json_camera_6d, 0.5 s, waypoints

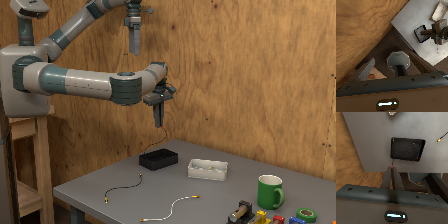R -40 55 1614, 1 88 47, -79 29 -53, 8. L -165 -296 1760, -1 97 25, 27 25 -93, 128. Camera 625, 1 -97 -25
{"right": {"position": [-0.040, 0.055, 1.614], "rotation": [0.609, 0.373, -0.700, -0.793, 0.294, -0.534], "gripper": 0.008}, "left": {"position": [-0.165, -0.296, 1.760], "rotation": [0.964, -0.057, 0.260, 0.266, 0.246, -0.932], "gripper": 0.128}}

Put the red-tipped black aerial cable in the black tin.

{"right": {"position": [-0.026, 0.136, 1.615], "rotation": [0.734, 0.376, -0.566, -0.679, 0.442, -0.586], "gripper": 0.000}, "left": {"position": [-0.164, -0.296, 1.760], "rotation": [0.964, -0.055, 0.261, 0.266, 0.249, -0.931], "gripper": 0.128}}
